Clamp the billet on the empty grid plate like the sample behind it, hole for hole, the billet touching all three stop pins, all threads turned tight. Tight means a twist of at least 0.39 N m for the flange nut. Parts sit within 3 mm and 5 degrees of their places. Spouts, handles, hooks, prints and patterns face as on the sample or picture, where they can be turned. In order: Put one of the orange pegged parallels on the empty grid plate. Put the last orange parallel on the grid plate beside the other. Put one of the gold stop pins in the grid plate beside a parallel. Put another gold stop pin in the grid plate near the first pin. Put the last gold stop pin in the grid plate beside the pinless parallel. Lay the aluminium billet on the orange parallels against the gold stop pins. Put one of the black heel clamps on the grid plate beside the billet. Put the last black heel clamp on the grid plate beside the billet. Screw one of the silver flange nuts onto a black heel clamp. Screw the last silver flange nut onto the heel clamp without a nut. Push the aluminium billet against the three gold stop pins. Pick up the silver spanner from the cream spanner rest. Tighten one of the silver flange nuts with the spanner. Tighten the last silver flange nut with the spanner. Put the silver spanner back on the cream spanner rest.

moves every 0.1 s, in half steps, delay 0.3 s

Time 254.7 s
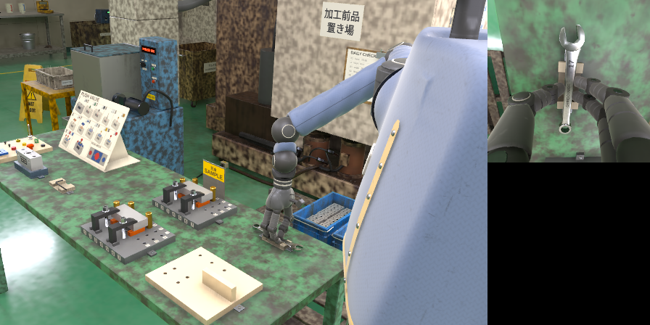C523 R538704588496600496432494427012t500482677i515518678m485516678e631561614

hold
hold
Rt500508497i500493498m500492497
Rt500501500i500499500m500499500
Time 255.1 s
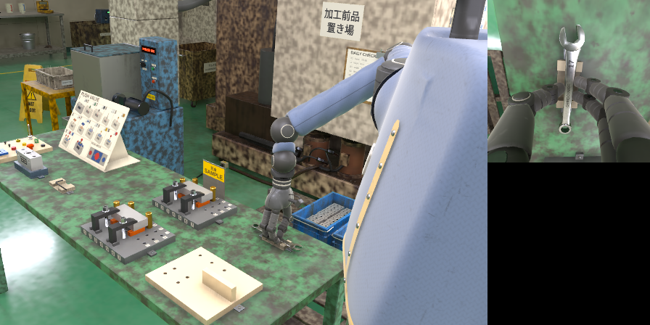C523 R537704588496600496432494427012t500482677i515518678m485516678e630561614

Rt500499500i500501500m500501500
Rt500498500i500503500m500503500
Rt500497499i500504499m500504499
Rt500494500i500506500m500507500
Rt500494500i500504500
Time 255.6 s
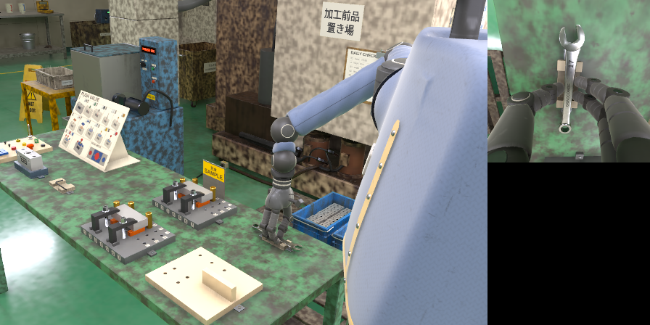C523 R537703588496600496432494427015t500480677i515519678m485518679e631561614

Rt500496500m500503500
hold
hold
Rt500497500i500503500m500503500
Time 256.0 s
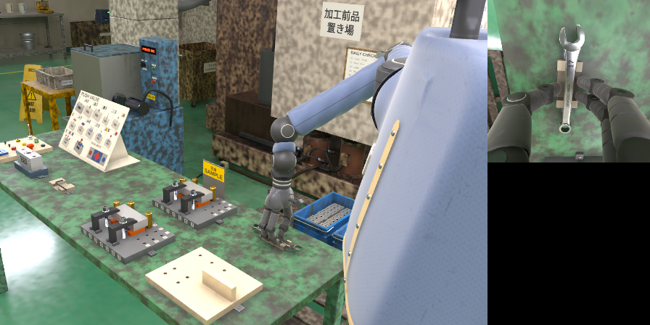C523 R537703588496600496432494427027t500474677i515524678m485524678e631561614

R501490498
R501478498m500503500e509490499
R503464497e514484497
R503452497e520490493
R502442496e530498490
R499438497
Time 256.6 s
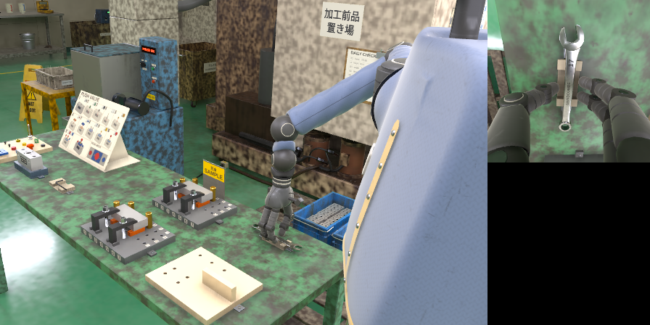C523 R537702588496600496432494427033t500471677i515527678m485527678e631560614

R502442496
R501450498
R501460498
R499468497
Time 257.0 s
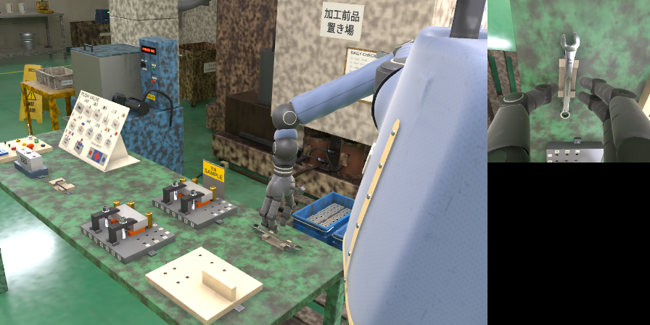C523 R537691588496600496432494427034t500471677i515527678m485528678e637559612

R499478497
R501486498
hold
hold
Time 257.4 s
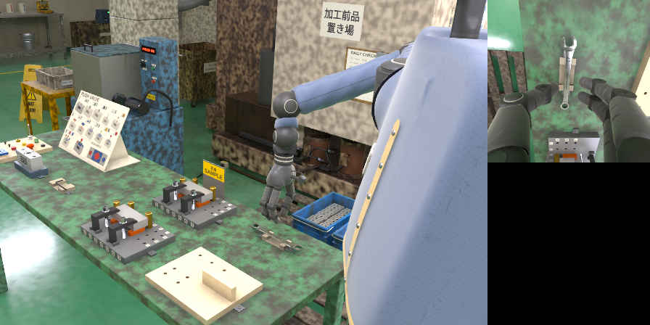C523 R537682588496600496432494427034t500471677i515527678m485528678e640558611

hold
hold
hold
hold
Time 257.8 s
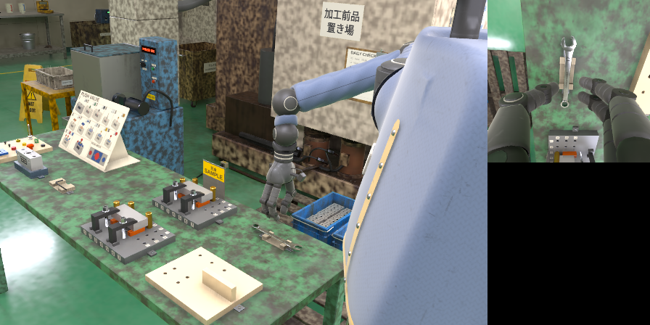C523 R537681588496600496432494427034t500471677i515527678m485528678e640558611

hold
hold
hold
hold
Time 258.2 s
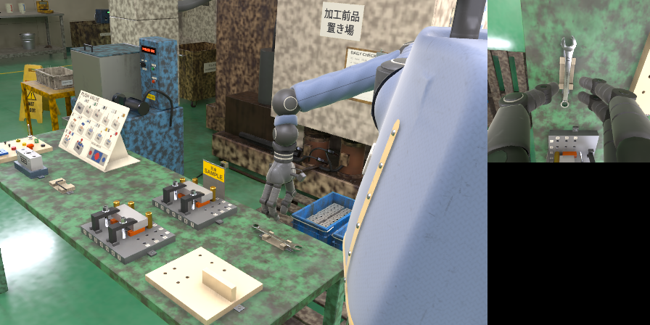C523 R537681588496600496432494427034t500471677i515527678m485528678e640558611

hold
hold
hold
hold
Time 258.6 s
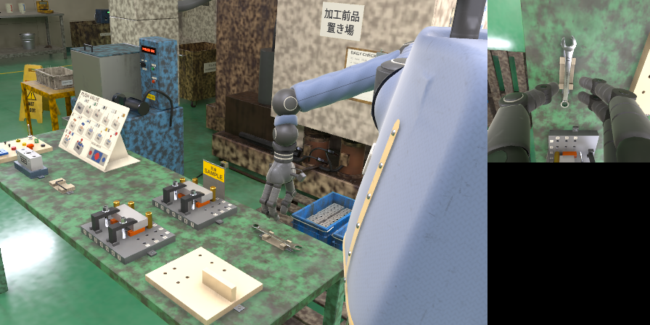C523 R537681588496600496432494427034t500471677i515527678m485528678e640558611

done
